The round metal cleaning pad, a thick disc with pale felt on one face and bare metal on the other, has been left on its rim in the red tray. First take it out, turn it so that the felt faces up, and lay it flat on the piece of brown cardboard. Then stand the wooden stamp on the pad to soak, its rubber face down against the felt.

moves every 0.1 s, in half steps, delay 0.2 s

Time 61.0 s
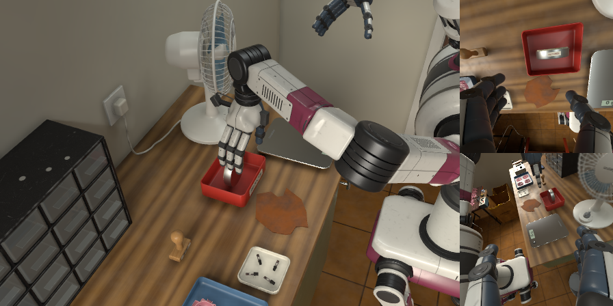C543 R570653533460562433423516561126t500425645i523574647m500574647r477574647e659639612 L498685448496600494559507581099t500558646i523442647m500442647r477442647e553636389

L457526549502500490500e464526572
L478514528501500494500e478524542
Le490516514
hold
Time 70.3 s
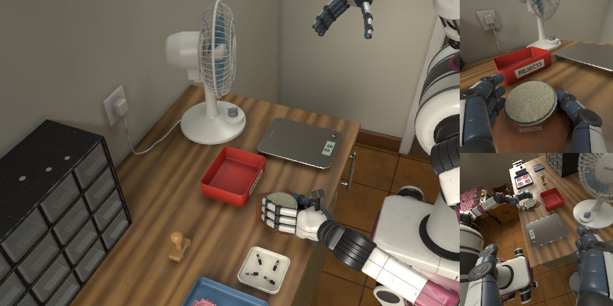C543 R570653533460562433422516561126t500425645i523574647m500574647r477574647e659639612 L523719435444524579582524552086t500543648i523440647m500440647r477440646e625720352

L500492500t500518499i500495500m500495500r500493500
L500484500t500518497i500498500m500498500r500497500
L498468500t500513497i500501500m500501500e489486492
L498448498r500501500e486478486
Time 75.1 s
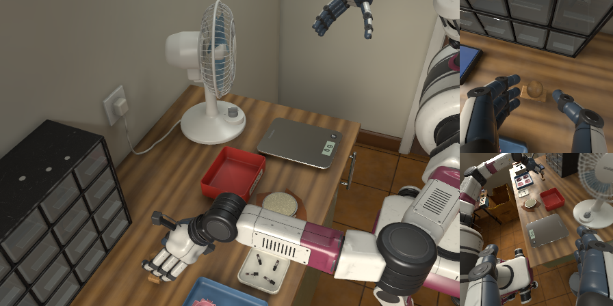C543 R570653533460562433423516561126t500425645i523574647m500574647r477574647e659639612 L450709391434573516524500597054t500536645i523465646m500465646r477465646e565670359

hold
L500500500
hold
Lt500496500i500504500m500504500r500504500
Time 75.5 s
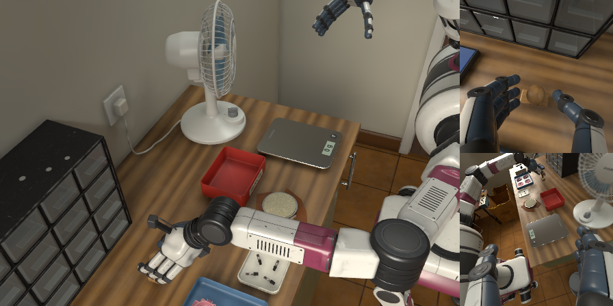C543 R570653533460562433422516561126t500425645i523574647m500574647r477574647e659639612 L448711391434573516524500597054t500536645i523465646m500465646r477465646e563670361

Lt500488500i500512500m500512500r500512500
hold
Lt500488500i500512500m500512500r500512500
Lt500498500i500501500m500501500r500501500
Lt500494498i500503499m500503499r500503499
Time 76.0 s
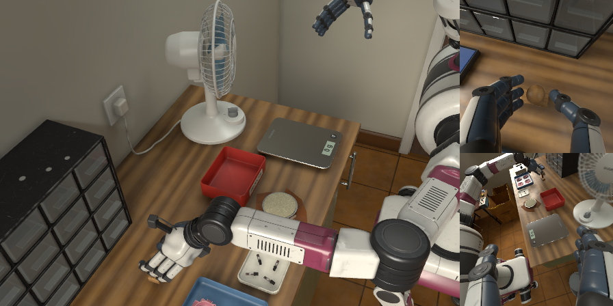C543 R570653533460562433422516561126t500425645i523574647m500574647r477574647e659639612 L448711391434573516524500597038t500529645i523473646m500473646r477473647e563670361

Lt500499500i500501500m500502500r500501500
Lt500494499i500503500m500503500r500503500
Lt500491497i500505499m500506499r500505499
Lt500487496i500506498m500507498r500506498
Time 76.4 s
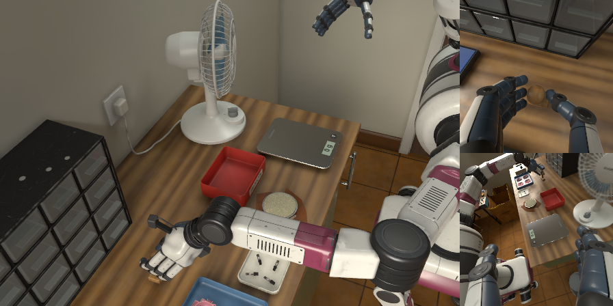C543 R570653533460562433422516561126t500425645i523574647m500574647r477574647e659639612 L448711391434573516524500597029t500524644i523478646m500477646r477478646e563670361

Lm500508498
L500496500i500504499m500510497r500504499
L500492500m500512497
L502476502m500513496r500502500
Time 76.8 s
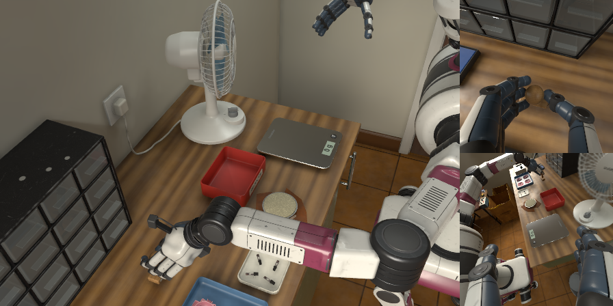C543 R570653533460562433422516561126t500425645i523574647m500574647r477574647e659639612 L448711391434573516524500597026t500520644i523483645m500476647r477483645e563670361

L505458503
L507442505i500501500m500514496
L507438505
L507448503
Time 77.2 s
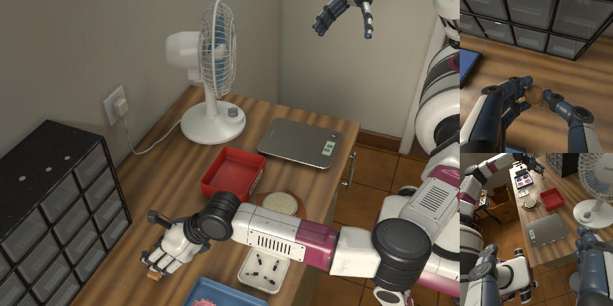C543 R570653533460562433422516561126t500425645i523574647m500574647r477574647e659639612 L448706392434573516524500597026t500519644i523485644m500476647r477486644e563669361

L505464503
L502480502
hold
L500500500
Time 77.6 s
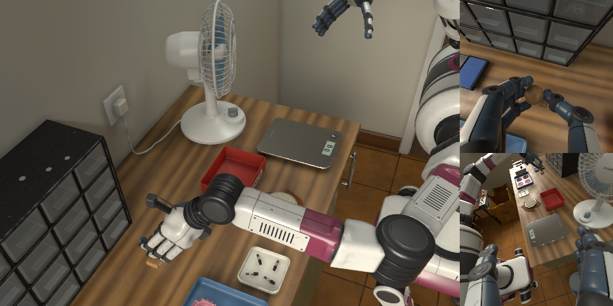C543 R570653533460562433422516561126t500425645i523574647m500574647r477574647e659639612 L449696392434573516524500597026t500519644i523486644m500476647r477486644e563667361

hold
hold
L522500513500504500500t500493498
L547500527500510500500
L571500540500516502500
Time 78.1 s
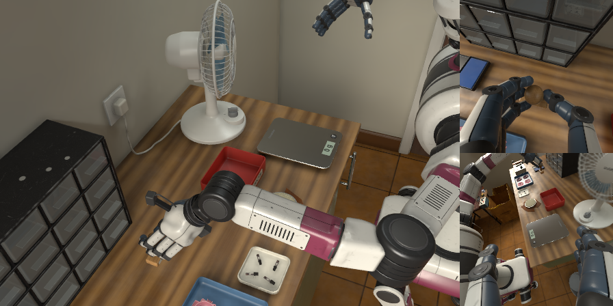C543 R570653533460562433422516561126t500425645i523574647m500574647r477574647e659639612 L450695393434573516524500597026t500519644i523486644m500476647r477486644e563666361

L584500548500520502500
L591500551500520500500
L591500553500520500500
L591500555500522500500
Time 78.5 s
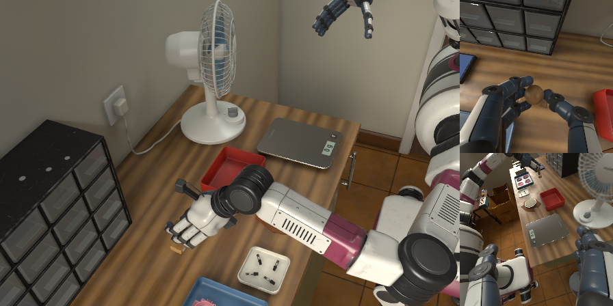C543 R570653533460562433422516561126t500425645i523574647m500574647r477574647e659639612 L465695402435572524535501594026t500519644i523486644m500476647r477486644e571672355

L591500555500522498500
L593500553500522498500
L593502553500522500500t500493498
L591502553500522500500
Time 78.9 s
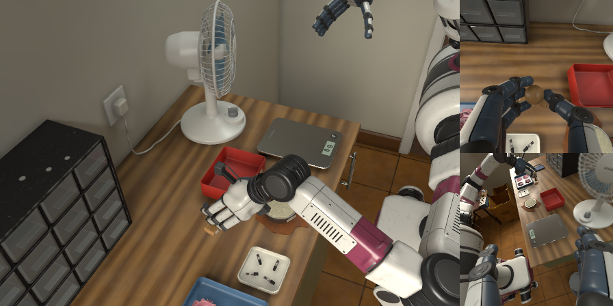C543 R570653533460562433422516561126t500425645i523574647m500574647r477574647e659639612 L484695413439572532548502588026t500520644i523486644m500476647r477486644e579679350

L591500555500522500500
L591500555502522498500
L591502553502522498500e521512493
L584508548500520500500
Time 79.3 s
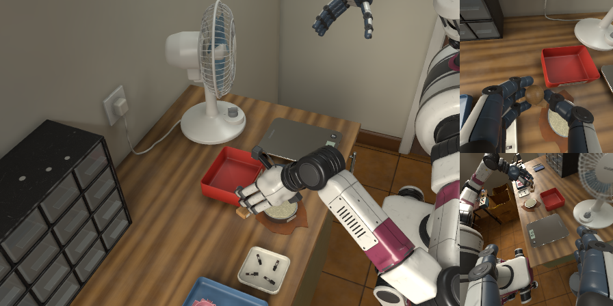C543 R570653533460562433422516561126t500425645i523574647m500574647r477574647e659639612 L504695424443572540560503580026t500520644i523486644m500476647r477486644e585685347

L573520544500516500500
L545534528500510498500
L518544511500506498500
L502540502
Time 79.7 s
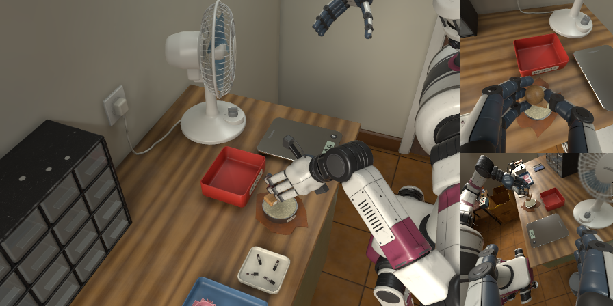C543 R571653533460562433422516561126t500425645i523574647m500574647r477574647e659639612 L520698434448572547569503572026t500520644i523486644m500476647r477486644e590688346

L500526500
L500512500
hold
hold
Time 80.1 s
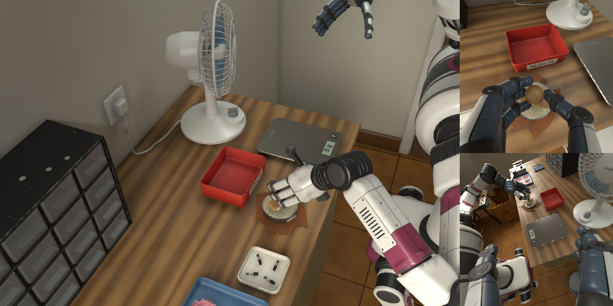C543 R571653533460562433422516561126t500425645i523574647m500574647r477574647e659639612 L521705434450572548571502571025t500520644i523486644m500477647r477486644e593690345

Lt500494499i500500501m500502501
L500500500t500497500r500500501
L498500502496500499500t500501501i500499501m500497502
L497500507489500496500t500504501i500498501m500497501r500499501
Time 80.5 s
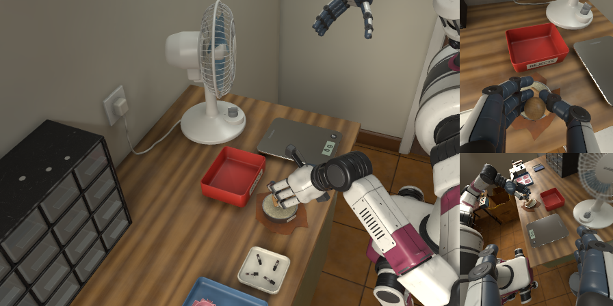C543 R570653533460562433422516561126t500425645i523574647m500574647r477574647e659639612 L521705434450572548571502571008t500513642i523486645m500487644r477486645e593691345

L496500511482500490500t500507502i500496501m500496501r500497501
L494502513476500489500
L492502515474500488500
L494502515476500489500
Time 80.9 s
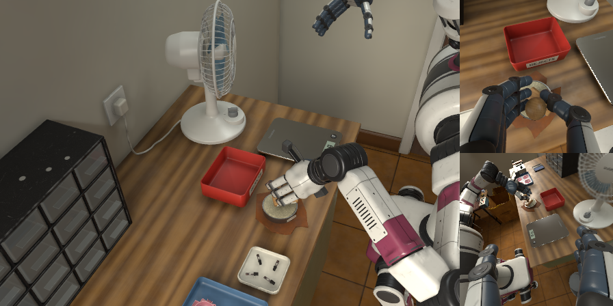C543 R570653533460562433423516561126t500425645i523574647m500574647r477574647e659639612 L521705436453578541571506570015t500516644i523484646m500484646r477484646e588686346

L496502511480500491500
L497502507487500494500
L498502502491500497500
hold
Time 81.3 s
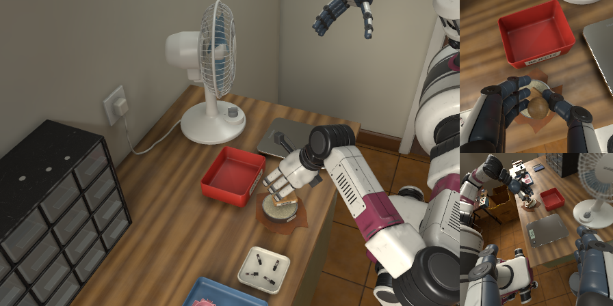C543 R570653533460562433423516561126t500425645i523574647m500574647r477574647e659639612 L520706438459587528572512569019t500519644i523482646m500483646r477483646e576676351

L500500500
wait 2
Lt500510500i500491500m500491500r500491500
Lt500513500i500488500m500488500r500488500
Lm500489500r500489500
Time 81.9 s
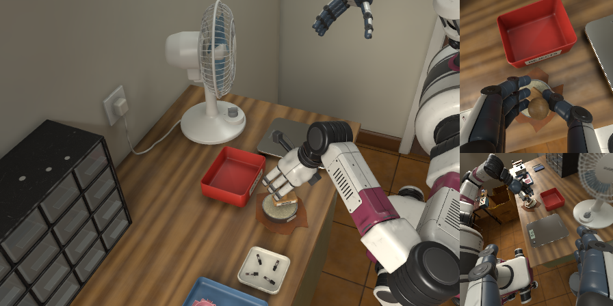C543 R570653533460562433422516561126t500425645i523574647m500574647r477574647e659639612 L519706438459588526572513569019t500519644i523482646m500483646r477483646e574674353

Lt500507500
hold
hold
L502498500504496499500
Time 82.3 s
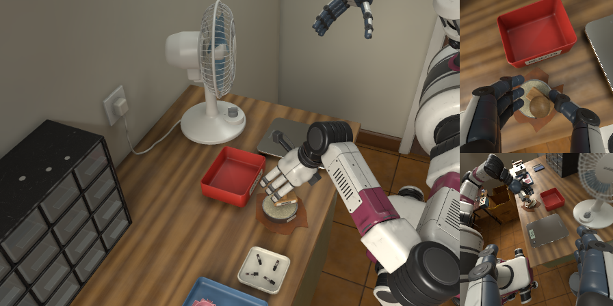C543 R570653533460562433422516561126t500425645i523574647m500574647r477574647e659639612 L519706438459588526572513569042t500530645i523471646m500471646r477471646e574674353

L510496497510490500500
L515494492516486502500
L519492489523482503500
L519492489523482503500
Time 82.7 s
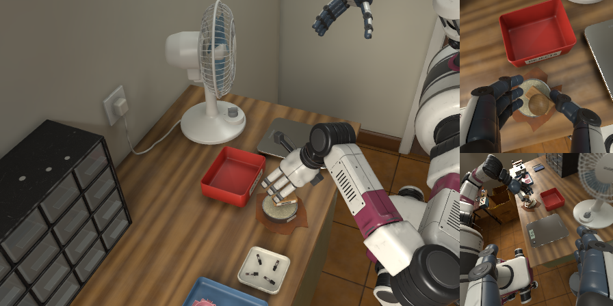C543 R570653533460562433422516561126t500425645i523574647m500574647r477574647e659639612 L521706438458586528568510572043t500531645i523470646m500470647r477471646e575675352

L515494492516484502500
L510496497510490500500
L504498499
hold
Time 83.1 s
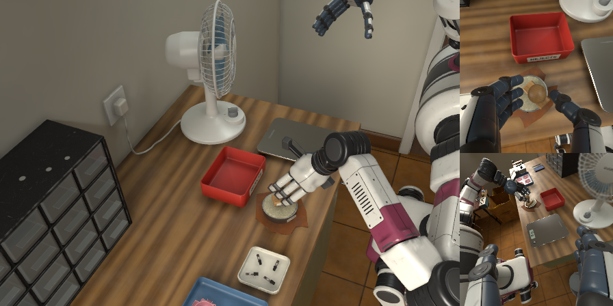C543 R571653533460562433422516561126t500425645i523574647m500574647r477574647e659639612 L524704436453581534559500581044t500531645i523470646m500470647r477471646e583682348

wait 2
Lt500492500i500508500m500508500r500508500
Lt500489500i500511500m500512500r500512500
Lt500494500i500504500m500504500r500504500
Lt500496500i500501500m500502500r500502500
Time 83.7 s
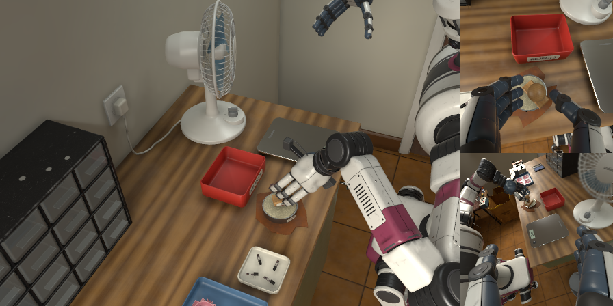C543 R570653533460562433422516561126t500425645i523574647m500574647r477574647e659639612 L524704436453581535559499581042t500531645i523471646m500471647r477472646e584683348

Lt500492498i500502499m500504499r500502499
Lt500488496i500506498m500507498r500506498
L500498500
L500496500t500489496i500505499m500509497r500505499
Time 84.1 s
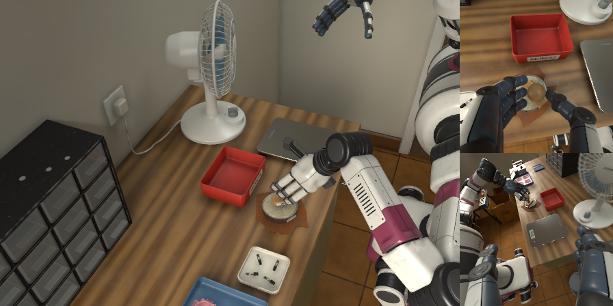C543 R570653533460562433422516561126t500425645i523574647m500574647r477574647e659639612 L524704436453581535559499581029t500524645i523477646m500477647r477478646e584683348

L498492498t500491497i500503500m500511497
L495490497t500492498m500512497
L493490493i500502500m500513497r500502500
L488494490
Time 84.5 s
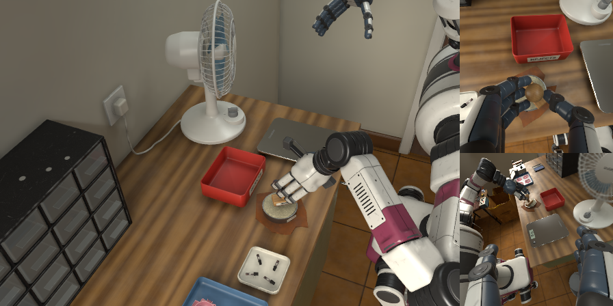C543 R570653533460562433422516561126t500425645i523574647m500574647r477574647e659639612 L524703436453581535559499581026t500519643i523483645m500475647r477484645e584683348

L488500490m500514497
L491508491
L495510495
L498508498
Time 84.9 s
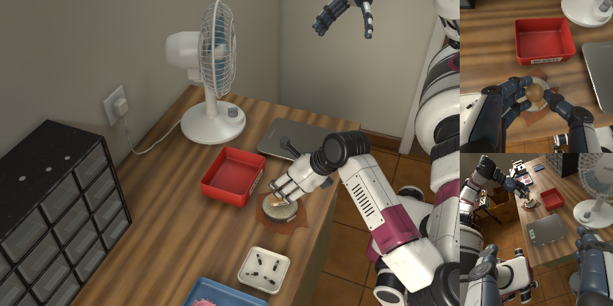C543 R570653533460562433422516561126t500425645i523574647m500574647r477574647e659639612 L522702434453581535559499581026t500520644i523485645m500476647r477486645e584683348

L500506500
hold
hold
Lt500492498
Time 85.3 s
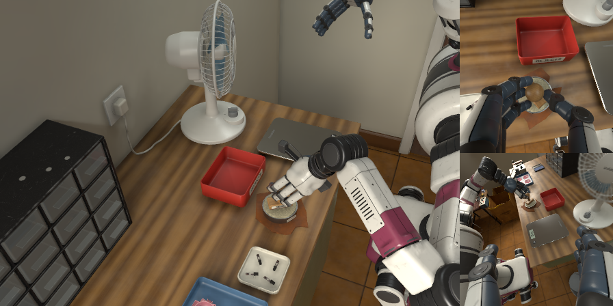C543 R570653533460562433422516561126t500425645i523574647m500574647r477574647e659639612 L521704433453581535559499581026t500520644i523485645m500476647r477486645e585683347

hold
Lt500494498m500510497
Lt500498499m500503499
Lt500501500i500499500m500499500r500499500
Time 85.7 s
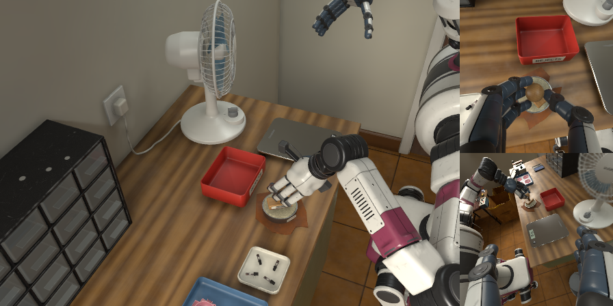C543 R570653533460562433422516561126t500425645i523574647m500574647r477574647e659639612 L521704433453581535559499581026t500520644i523485645m500476647r477486645e585684347

Lt500502500i500498500m500498500r500498500
Lt500503500i500496500m500497500r500496500
Lt500504500i500495500m500496500r500495500
Lt500513500i500485501m500490499r500484501
Lt500520500i500478502m500483499r500478502
Lt500520500i500477501m500485499r500477501
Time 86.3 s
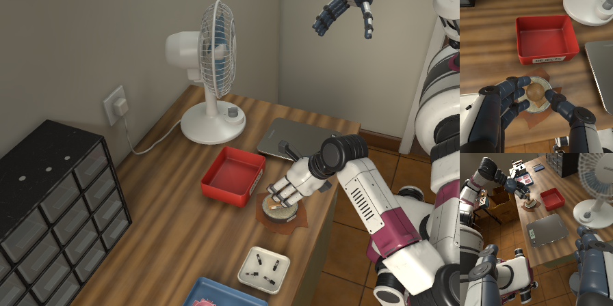C543 R570653533460562433422516561126t500425645i523574647m500574647r477574647e659639612 L521704433453581535559499581035t500524644i523481645m500472648r477482645e585684347

Li500484501r500484501
Lr500491500
Lt500504500
hold
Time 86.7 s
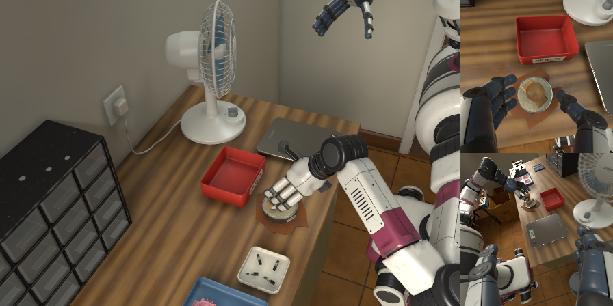C543 R570653533460562433422516561126t500425645i523574647m500574647r477574647e659639612 L521704433453581535559499581067t500542645i523459646m500457647r477460646e585684347

hold
L500496500
L505472495
L509444491
L511416482
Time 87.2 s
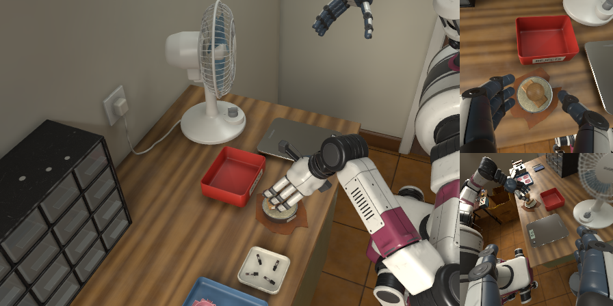C543 R570653533460562433422516561126t500425645i523574647m500574647r477574647e659639612 L522703433453581535559499581072t500545645i523456647m500456646r477456646e585683347

L510404474
L502402461
L495412452
L492432457
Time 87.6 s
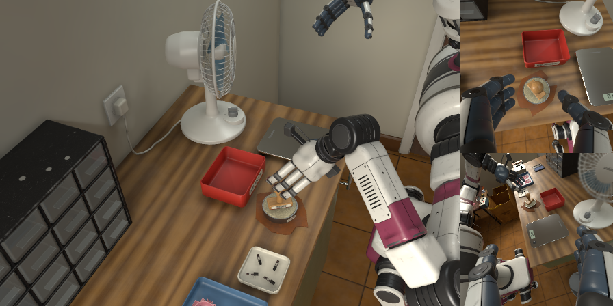C543 R570653533460562433422516561126t500425645i523574647m500574647r477574647e659639612 L524685429453581535559499581072t500545645i523456647m500456646r477456646e582681348

L493454469
L496476484
hold
L500498500
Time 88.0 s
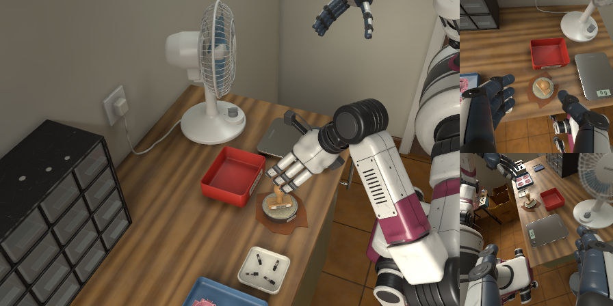C543 R570653533460562433422516561126t500425645i523574647m500574647r477574647e659639612 L522673421453581535559499581072t500545645i523456647m500456646r477456646e581678349

hold
hold
hold
hold
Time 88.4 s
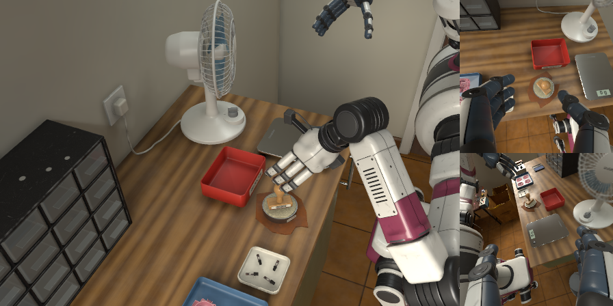C543 R570653533460562433422516561126t500425645i523574647m500574647r477574647e659639612 L522672420453581535559499581072t500545645i523456647m500456646r477456646e580677349

hold
hold
hold
hold
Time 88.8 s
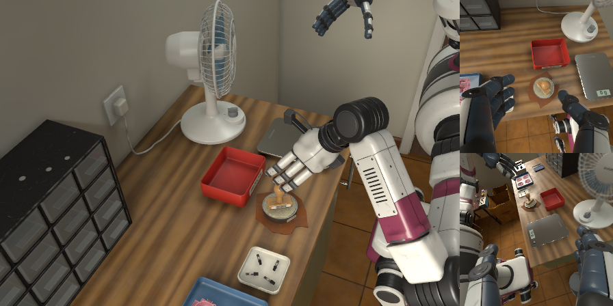C543 R570653533460562433422516561126t500425645i523574647m500574647r477574647e659639612 L522672421453581535559499581072t500545645i523456647m500456646r477456646e580677349

done
